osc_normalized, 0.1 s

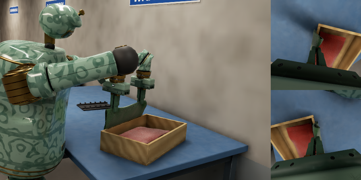R 346 105 168, -4 2 -100, -83 55 5, 4. L 464 282 165, -3 2 -100, 83 -56 -4, 6. Base. Camera 405 -1100 496, 2 98 -20, 100 -1 6

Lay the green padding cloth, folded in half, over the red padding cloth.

[0.033, -0.026, -0.026, 0.005, 0.016, -0.010, 1.00, 0.042, -0.024, -0.019, 0.001, 0.024, 0.001, 0.87, 0.000, 0.000, 0.000]
